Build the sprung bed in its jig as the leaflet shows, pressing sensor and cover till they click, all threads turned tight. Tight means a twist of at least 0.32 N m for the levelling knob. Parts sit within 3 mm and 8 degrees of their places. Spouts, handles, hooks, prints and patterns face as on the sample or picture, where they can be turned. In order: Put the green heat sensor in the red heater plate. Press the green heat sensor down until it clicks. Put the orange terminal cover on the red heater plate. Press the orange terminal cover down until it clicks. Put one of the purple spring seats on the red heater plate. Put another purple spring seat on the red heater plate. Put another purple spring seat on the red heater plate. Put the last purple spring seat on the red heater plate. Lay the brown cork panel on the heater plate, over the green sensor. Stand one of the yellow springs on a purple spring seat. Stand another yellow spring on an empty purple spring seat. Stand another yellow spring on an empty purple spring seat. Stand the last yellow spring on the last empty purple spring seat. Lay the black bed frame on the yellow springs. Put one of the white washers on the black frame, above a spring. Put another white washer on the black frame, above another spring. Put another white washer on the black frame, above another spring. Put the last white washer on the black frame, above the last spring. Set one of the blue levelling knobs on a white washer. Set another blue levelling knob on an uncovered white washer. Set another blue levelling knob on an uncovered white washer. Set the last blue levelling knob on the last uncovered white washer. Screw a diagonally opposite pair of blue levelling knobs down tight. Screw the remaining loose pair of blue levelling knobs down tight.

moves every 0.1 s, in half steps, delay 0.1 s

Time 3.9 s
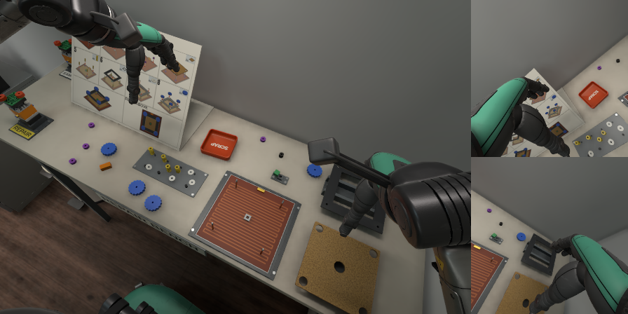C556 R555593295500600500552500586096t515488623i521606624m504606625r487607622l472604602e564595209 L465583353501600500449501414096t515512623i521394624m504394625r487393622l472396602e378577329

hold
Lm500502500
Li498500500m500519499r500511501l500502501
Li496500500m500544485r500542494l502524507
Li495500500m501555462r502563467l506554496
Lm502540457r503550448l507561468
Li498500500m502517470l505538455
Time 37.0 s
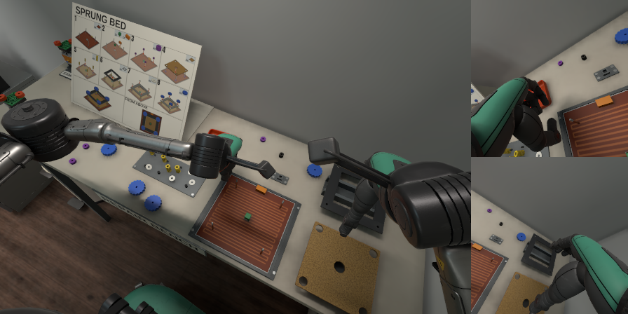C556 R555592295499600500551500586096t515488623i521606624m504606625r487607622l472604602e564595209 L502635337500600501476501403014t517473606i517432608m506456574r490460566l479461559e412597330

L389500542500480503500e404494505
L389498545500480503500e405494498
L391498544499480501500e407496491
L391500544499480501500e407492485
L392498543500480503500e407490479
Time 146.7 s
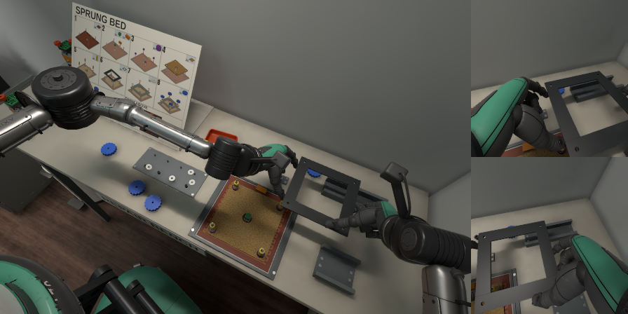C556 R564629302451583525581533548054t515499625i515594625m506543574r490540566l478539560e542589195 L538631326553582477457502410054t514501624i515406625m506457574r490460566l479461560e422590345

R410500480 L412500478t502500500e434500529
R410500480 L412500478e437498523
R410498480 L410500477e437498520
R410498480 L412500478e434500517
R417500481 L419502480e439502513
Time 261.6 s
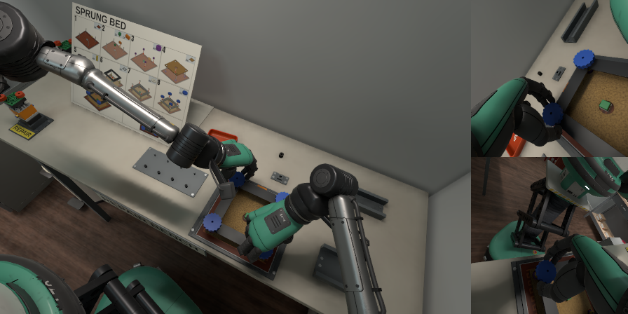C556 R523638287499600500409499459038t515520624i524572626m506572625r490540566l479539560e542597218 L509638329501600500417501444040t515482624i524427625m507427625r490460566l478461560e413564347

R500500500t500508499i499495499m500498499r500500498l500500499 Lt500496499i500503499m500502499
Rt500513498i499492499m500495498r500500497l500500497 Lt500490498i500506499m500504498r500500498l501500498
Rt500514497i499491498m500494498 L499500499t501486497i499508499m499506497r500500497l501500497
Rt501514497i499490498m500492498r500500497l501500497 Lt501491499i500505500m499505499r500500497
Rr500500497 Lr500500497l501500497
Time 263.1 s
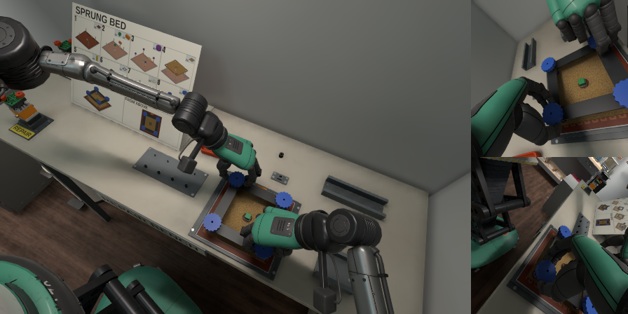C556 R523638287500600500408500539034t515521624i524571626m506571625r490542557l478541552e542595198 L509637329500600500403500523035t516479624i523428625m506429625r490459557l478460552e405574352

R501500499500582500500 L500500500500582500500r499499499l500499499e537550493
R501500499500584500500 L500502500500584500500
R500500497501584499500 L499500501500584500500
R500500497501584499500 L499500501500584500500e571518467
R499500499500580500500t501510498i499492498m500495498 L499500501500582500500t499492498i500506499m500505498r500499500
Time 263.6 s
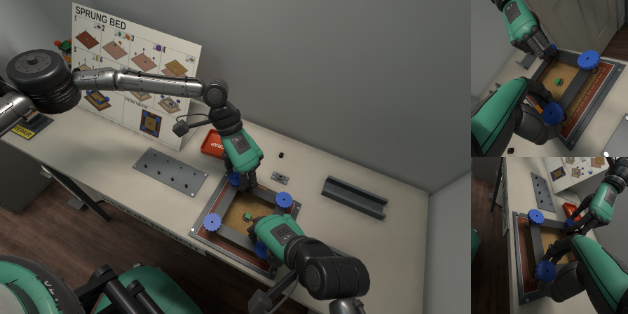C556 R523638287500600500460500592034t515521624i524571626m506571625r490543556l478542551e537591182 L509638329500600500444500583035t516478624i523428625m506429625r490458556l478458551e416586349

R499500499500566500500t500503500i500497500m500498500 L499500501500568500500t500497500i500502500m500502500
R499500499501546499500t500499500i500501500m500501500 L499500501500546500500t500501500i500499500m500499500r500501500
R500498500501514499500t500499500i500502500m500501500 L499500501501514499500t500501500r500501500
R500500500499482499500t501498500i500502500m500502500 L499500501503482500500t500502500i500498500m500498500
R500500500497450500500t501498500i500502500m500502500 L499500501501450501500t500502500i500498500m500498500e451492532
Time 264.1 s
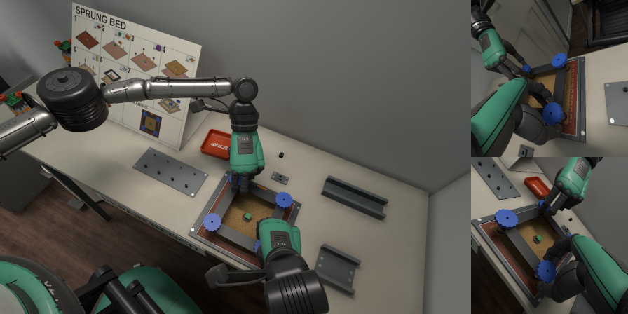C556 R523638287500600501507499600038t515520624i525573626m506573626r490543556l478542551e536590178 L509638329501600500489501599038t515480624i524426626m506427626r490458556l478458551e429588341

R499500499499428499500t500495500i499506500m500506500r500499501l500499501 L500500500500428500500t500505500i500494500m500494500r500500501l500501501
R500498500500418500500i499506500m500507500r500500503 L500500500500418500500t500505500i500495500r500501504
R500498500500416500500m500504500r500499504l501498505e515508540 L499500499500416500500i500497500m501495500r500501507l501502505e428474531
R500500500501416501500r500498507l501499504 L499500499500416500500m501497500r500501506l501501504
R500500500501416501500l501498504 L500500500501416499500r500500504l501501506
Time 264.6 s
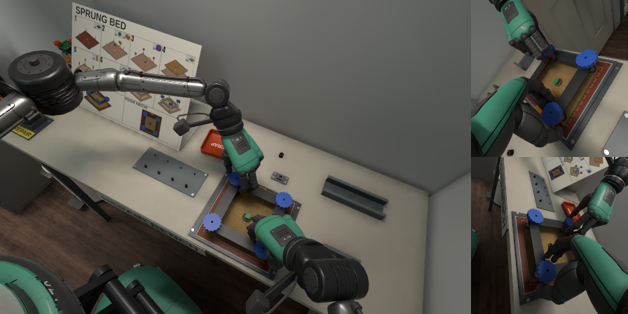C556 R523638287500600500448500585050t515515624i524579626m506580626r490543558l478540553e538591184 L509638330500600500434499575049t515485624i524420626m506421625r490459560l478460553e413585350

R500500500500418500500r500500503l501499503 L500500500500418497500r500500502e464442506
R501500501500420500500r500500502 L500500500499420499500r500500502l501501503
R500500500500422500500r500500502l500500502e510512570 L499498499500422500500r500500502l500500502
R500500500499424499500t500501500i500498500m500498500r500499502l500501502e505504541 L499500499500422500500t500499500i500501500m500501500r500500502e508454488
R500498500499422499500t500503500 L500500500500420500500t500498500r500500501
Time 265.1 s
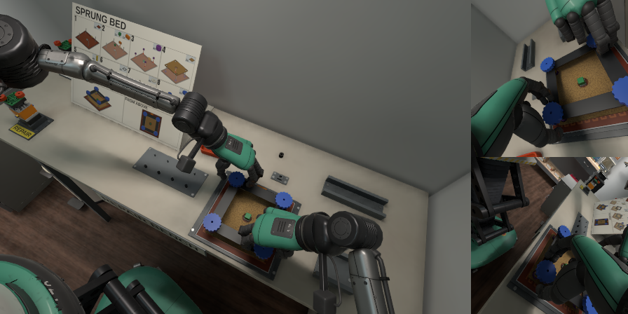C556 R523638287499600501404499528050t515514624i524579626m506580626r490541565l479538558e542596200 L509638329500600500401500511051t515485624i524421626m507419626r490460565l479461559e405569351

R500500503497420500500t500501500m500499500 L501500499500418500500t500493499i500503499m499504499r500500499l500500499
R500500503500430500500t500505500i500494500m500495500 L501498501500428500500t500489499i499505500m499506499r500500497l501500497
R500500500500448500500m500495500 L503498500500446500500t501486498i499507499m500507498
Rt500504500i500493500m500495500 L501498499500476500500t501488498i500507499m500506499r500500497l501499497
R500500500499508499500t500504500i500493500m500494500 L501498499500506500500t501488498i500507499m500506499r500500497
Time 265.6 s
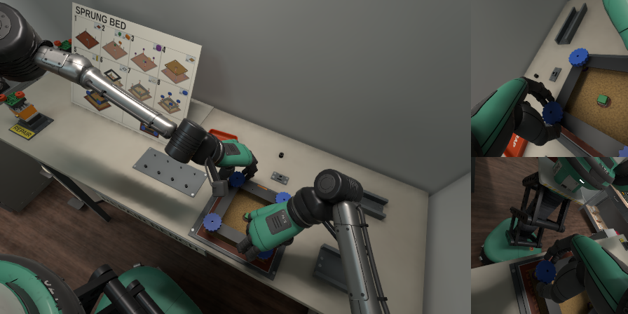C556 R523638287499600501406499465040t515519624i524574626m506574626r490540566l479539560e542597217 L509638329500600500414500449038t515478624i523426625m506426624r490460563l479461557e412564347

R500500500499542499500t500499500i500498500m500495500 L501498501500540500500t502488498l500500498
R500500500500568500500t500501500i500496499m500499500e504492442 L501498499500566500500i499507499r500500497l500500498
R500500500501578499500t500507499i499494499m500498499r500500499l500500499 L501498499500578500500t502486497i499507499m500505499l500500498
R501500499501578499500t501513498i499492498m500495498r500500497l500500497 L501498499499578499500r500499497l500499498
R501500499500578500500t502516497i498490498m500493498 L501498499499576499500l500499498
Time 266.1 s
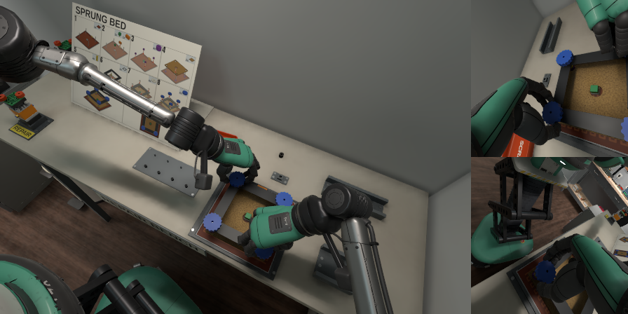C556 R523638287500600500400500502037t515519625i524570626m506571626r490540566l479539559e543596208 L509638329500600500401500485036t515477624i523427625m506427624r490460559l479460554e407567350

R501500499501578501500m500493498r500500497l501501497 L500500500500576500500
R501500499501578501500r500500497l501501498 L499500499500578500500r500499498l500499498
R501500499500580500500l501501498 L499498499500582500500
R501500499501584499500r500500497l500500498 L500500497500584500500e540546490
R501500499501584499500 L500500497499586499500i499508499m500506499r499498499
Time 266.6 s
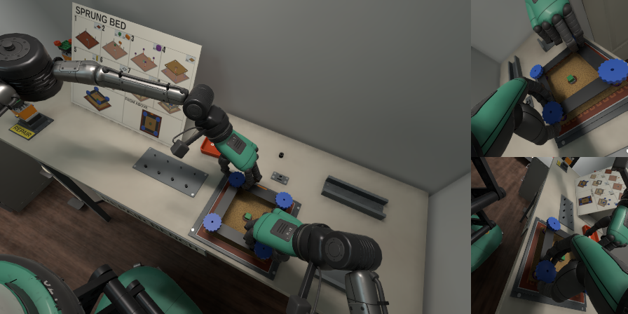C556 R523638287500600500426500567035t515520624i524570626m506570625r490540561l479540555e540593190 L509638330500600500415500553035t515477624i523426625m506427624r490458556l478458551e407581352

R500500497501584499500r500501497l500500498 L500498497500586500500
R500500497500584500500 L500500500500584500500e574516465
R500500497500578500500t501509499i499494499m500496499r500500499 L499500499500578500500t501492499i500505499m500503499
R500500497501562499500t500501500i500499500m500499500r500499501l500500501 L499498499500562500500t500499500i500501500m500501500r500501500
R499500499501538499500t500499500i500501500m500501500 L499500499501536501500t500501500i500499500m500499500
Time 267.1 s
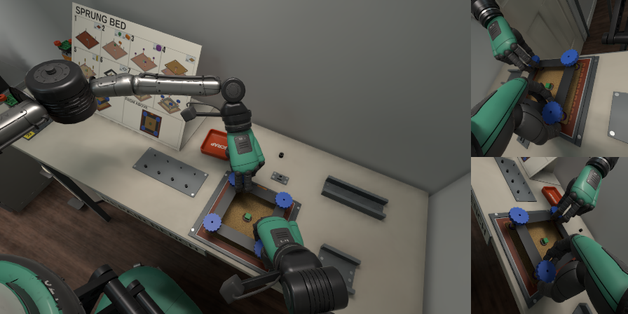C556 R523638287499600500491500600035t515520624i524571626m506570625r490541558l479540553e536590179 L509638330501600500474501597036t515477624i523427626m506427625r490457556l478458551e425588344

R499500499500504500500t500498500i500501500m500501500r500500501 L497500500501504501500i500498500m500498500
R499500499500472500500t500498500i500502500m500502500 L499500501501472501500t500501500i500498500m500497500
R499500499500444500500t500497500i500502500m500502500 L499500501501442499500t500501500i500497500m500497500e442492537
R499500499500424500500t500494500i499509499m500508499r500500502l500500502 L499498501501424499500t501505500i500495500m500496500r500501502l500501501
R499498501500416500500t500496500m500508499l501498503 L497500500500418500500t501505500i500494500r500502506l501503503
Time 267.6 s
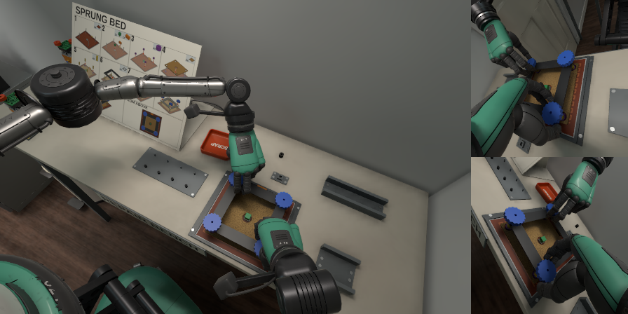C556 R523638287500600500487500599041t515518624i524574626m506574626r491540559l478540554e536590179 L509638329500600500469500595041t514480624i523425625m506424625r490458556l478458551e423588345

R501498501500416500500t500498500i500504499m500505499e518508546 L499500499500416500500i500497500r500500505l501502505e432472530
R501498501500416500500m500501500r500500502l501499503 L500500500500416500500t500502500i501500500m501499500r500501503
R500498500500416500500m500499500l500500502 L500498500500416500500i500501500r500500502l500500502
R500500500500418500500i500499500r500500502 L500498500501418499500t500501500r500500502l500500502e472438502
R501500501500420500500r500500502l500500501 L503498506501420499500r500500502
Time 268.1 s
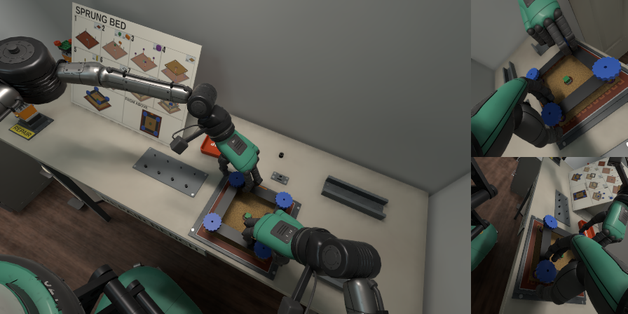C556 R523638287500600500422500562051t515514624i524580625m506580625r491540563l479539558e540593191 L509638329499600500412499548049t515485624i526421626m506421625r490459562l478461556e407580352

R501502501500422500500l500500501 L505500512501420499500i497499500r500500502l501500502
R503502503500424500500t500503500i500498500m500498500r499500502l500500501e504508540 L508500517501418499500t500498500i496501500m500502501r500501503l501500503e509460489
R503502506499422499500t500504500m500499500 L506500521501416499500t500495500i495501500m500502500e519480491
R503502509496420498500t501508499i500496500m500497500r500501499l500501499 L506502527503414500500t501490499i495504499m500504499r500500499l500500499e532486487
R501502507497434500500t501512498i499494499m500494499r500500497l501500497 L504500507503430500500t501487498i499508499m499506498r500500497e539486483
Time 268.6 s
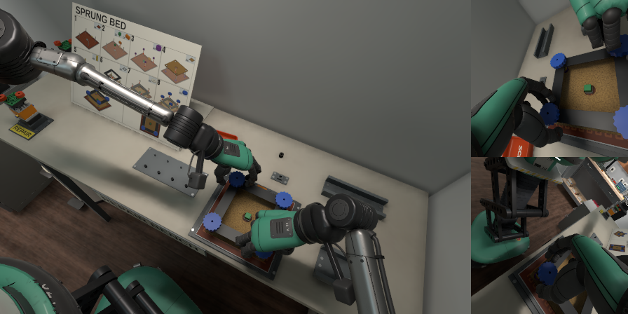C556 R523637286500600502400500495048t515516624i524578625m506579625r490540565l479539559e543596208 L509638328500600499402500479046t515484624i524424625m507422625r490460566l479461559e407567350

R500498500500454500500t500501500i500499500m500499500r500500501l500500501 L500498500503450500500t501488498i499507499m499506499l501500497e532486484
R497500494500476500500t499497501i500499501m500496501 L499498496503472500500t501487498i499506500m500505500r500500497l501499497
Ri500501501m500497501l500500502 L501498499t502487498i499507499m500504500r500500497
Rt500499500m500496500 Li499509499m500504499l500500498
Rm500495500 Lt503487498i499510499m500505499r500499497l500500498
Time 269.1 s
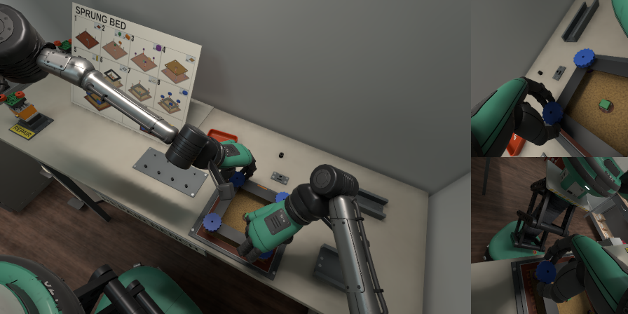C556 R523638287499600500409499459041t515518625i524575626m506573625r490540566l478539560e542596218 L509638329501600501417501444035t514478624i524427625m506428625r490460561l479460555e413565347

Rm500495500 L500498500499502501500i499510498l500500498
R500500500500512500500t500503500i500498500m500499500 L501500499499512501500r500499497l500499498
R501500501500528500500t500508499i500496499m500498498r500500499l500500499 L501500499500526500500
R501500499501552499500t501509499i500495499m500497498r500500497l501500497 L499500499500550500500
R500500497501570499500i500496499m500495498 L499500499499572501500t503486497r500499499l500499499
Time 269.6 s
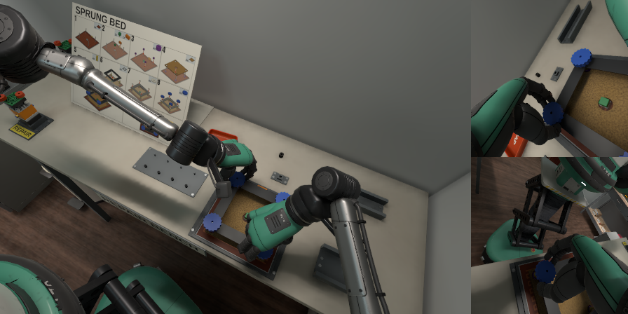C556 R523638287499600500405500468038t515519624i523574626m506572626r490540566l478539560e542596216 L509638329500600500412500452035t514478624i524429625m506429625r490459557l478459552e411565348

R499498499500578500500r500500497l501501497 L499500499500578500500
R500498500500578500500t501508499i500496500m499493499r500500497l501501497e497488432 L499500499499578499500
R500498500500576500500t501510498 L499500499499578499500r499499499
R499498499501576501500t501512498i499495499m500493498r500500497l500500498 L499500499500578500500
R500500497501578501500t500510498i499496499m500494498l500500498 L499500499500578500500
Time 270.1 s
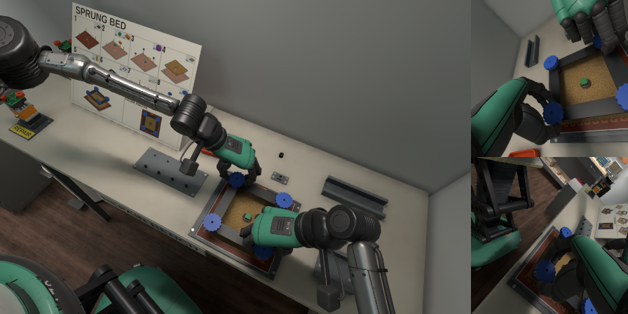C556 R523638287500600500406500535036t515521624i524572625m506571625r490540561l479540555e542595199 L509638329500600500401500517034t515478624i524428625m506429625r490458556l478458551e405573352

R500500497500580500500r500501497l500500498 L499500499500582500500e528550495
R499498499501582499500t501511498l500501498 L499500499500584500500
R499500499501584499500t501512498i500495499m500492498 L499500499500586500500
R499500499500584500500t501514498i500494499r500501499l500501499 L497500500500586500500
R499500499500582500500t501513498i500495499 L497500500500584500500t502487497e576510462
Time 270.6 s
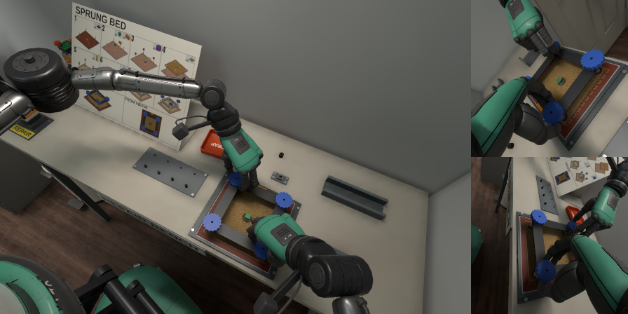C556 R523638287500600500454500589036t515521624i523572625m506571625r490541557l478541552e538591182 L510638330500600500439500579034t515478624i524428625m506429625r489458556l478458551e414586350

R499500499500572500500t501506499i500498500m500496499 L497500500500572500500t501494499i500505499m500502499
R499498499500556500500t500500499i499500500m500499500r500499500 L497500500500556500500t500501500i500499500m500499500
Rt500499500i499500500m499500500
R499500501500496500500t500499500i500501500m500501500 L497500500501496501500t501501500i500498500m500498500
R499500501500462500500t500498500i500502500m500501500 L496500501501462501500t501502500i500498500m500498500
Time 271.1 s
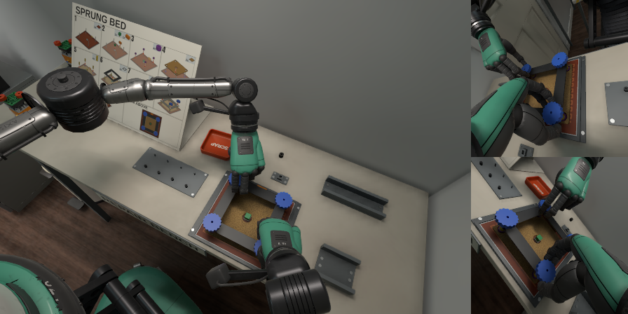C556 R523638287500600500507500600038t515520624i523573625m506572626r490541557l478541551e536590178 L509638329501600499490501599037t515479624i524426626m506428625r489458556l478458551e429588341

R499500499500436500500t500497500i500503500m500503500 L499500501503434500500t501503500i500496500m500497500e432492541
R499498499500422500500t500495500i500506500m500506500r500499502l500500502 L499500501501420499500t500506500i500493500m500494500r500502503l500501503
R500498500500416500500i500504500m500506499r500501505l500499503e514504536 L500500500500416500500i500493500r500502506e424478535
R501500501500416500500r500500505 L500498500500416500500t500503500i500497500r501502506l501503504
R501500501500416500500r500499504l501499505 L500498500500416500500i500501500m500498501r500500503l501502503
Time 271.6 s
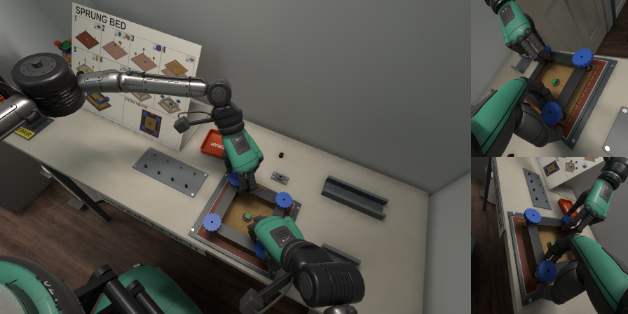C556 R522638287500600500454500589048t515515624i523578625m506578626r491540559l478541553e538591182 L509638330500600500438499579049t515485624i524420625m506422624r490459559l478459554e414586350

R500500500500416500500r500499503 L499500499500418497500m500500501r500500502l501501503e457448510
R500498500500418500500l501499504 L501500501500418497500r500500502
R501500501500422500500r500500502l500500502 L503500509501420499500r500500502l501500502
R501502501500424500500l500500501 L501500501499422501500r500500502
R501500501500422500500t500501500r499501502l500500501e503508538 L499500499499422501500t500499500r500500502l500500502e513470491
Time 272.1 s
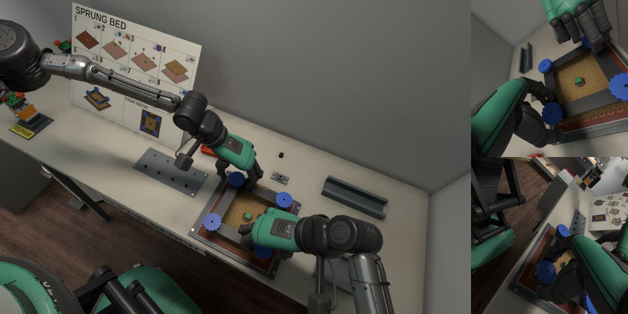C556 R523638287500600501406500533050t515514624i523579625m506580625r491540564l479539559e542595199 L509638329501600500401501516050t515486624i524421625m506421625r490460564l479461558e405572352

R500498500500420500500t501505500i500498500m500498500r499501500l500499500 L500500497500418500500t500494500i500503500m500503500r500500501l500499501
R499498501499424499500t500501500i500499500m500499500r500501501 L501500499501422499500t500490499i499505500m500505499r500500497l500499498
R500500503499440499500t500505500i500495500m500496500 L501500501503438500500t501486498i499508499m500507498r500500497l501500497
R501500501499464499500t500504500i500495500m500496500 L501500501501462501500t501487498i499508499m500508498r500500497l501500497
R500500500499496499500t500504500i500495500m500496500l500501500 L503498500500494500500t501488498i500507499m500507499r500500497l501499498
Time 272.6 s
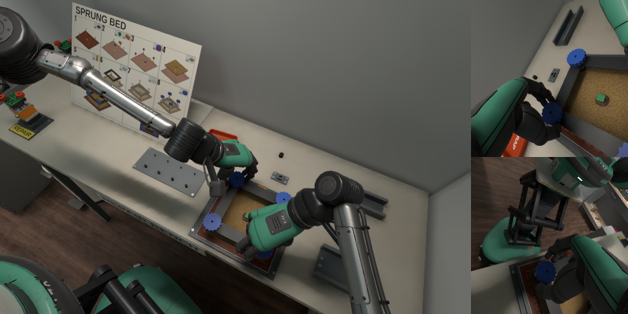C556 R523638287499600501405500467046t515517624i523577625m506578625r490541566l479538559e542596216 L509638329501600500412500452037t515478624i523425625m506426624r490460563l479461557e411567348

R499500499499528499500t500504500i500495500m500496500 L500498500500526500500l501499498
R499500499500558500500t500501500i500495500m500496500e505492452 L500498500500558500500t502487497i500506499r500500497l500500498e470506512
R500500500500576500500t501499500i500501500m500496501 L500498500499576501500t501491499i500504500m500502500l500500498
R501500499500580500500t501501500i500499500m500500501 L501498499497578500500i500505499r500499497l500500498
R501500499500576500500t500508499i500496499m500499499r500500499 L502500496499578499500t498490498i501507499m500503499l500499498
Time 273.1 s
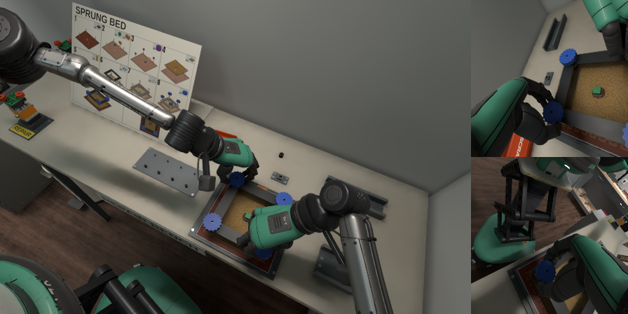C556 R523638287500600500400500497038t515519625i524572626m506572625r490541566l478539559e543595209 L509638330500600500402500479035t518477624i522425625m506429625r490460559l479460554e407568350

R501500499503576500500t501513498i499492499m500496498r500500497l501500497 L500500492499580499500t498489498i502509499m500504499
R500498497503576500500t501515497i499491498m500494498 L499500484497580500500t500489497r500499499l500499499
R499498496503578500500r500500497 L497500479496584501500t500489497i503511498m500503499l500499499
R497498497501582499500t500515497i498490498r500500497l500500498 L494500476497588503500i504511499m500503500r499499499e539550492
R497498497501582499500l500500498 L490502471497590503500i505511499r499499499e553540484
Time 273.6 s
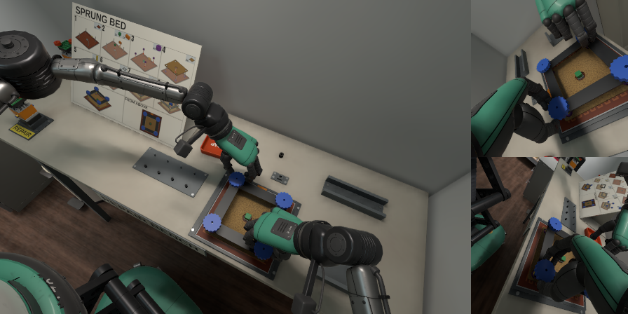C556 R523638287500600500422500563035t516521624i525571626m506570625r490541563l479539557e540593191 L510638333501600502411501545025t516470623i518425625m506433623r490459557l478459552e406580352

R497498497503554500500r500500497l500501498 L486502467496564504500m500502500
R497498494503522500500 Lt505495500i502510498m500502500r500499499
R497498497r499500497l500501498 L485502487498510504500
R496498498499500499500
hold
